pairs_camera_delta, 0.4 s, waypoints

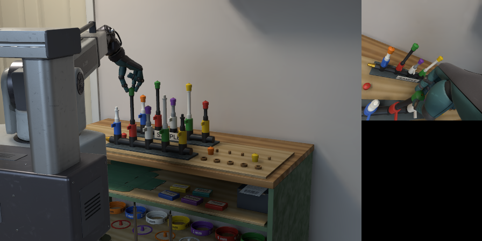R -189 -123 1842, 1 97 22, 86 -13 49, 15, tips 16 30 122, 24 58 122, 5 61 122, -8 29 64, -17 31 57. Base. Camera 1384, -1 -97 -23

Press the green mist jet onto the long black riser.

position x=+0 y=+2 z=+1 rotation rx=-0.4 ry=+0.0 rz=+0.2 grip=-12 thumb thumb_x=+0 thumb_y=+0 thumb_z=+0 index index_x=+0 index_y=+1 index_z=+0 middle middle_x=+0 middle_y=+1 middle_z=+0 ring ring_x=+0 ring_y=+0 ring_z=-1 little little_x=+1 little_y=+0 little_z=+1 | base forward=+0 left=+0 turn_left=+0.0
